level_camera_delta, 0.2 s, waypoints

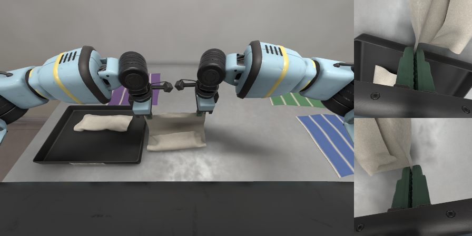R 91 396 304, 0 100 6, -2 -6 100, 2. L -110 395 289, -1 100 7, 4 7 -100, 2. Base. Head 0 55. Camera 1311, 0 82 57, 100 0 0

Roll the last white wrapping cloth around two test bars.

R500490460498500500498 L500490460496500500503 B500500500 E504497
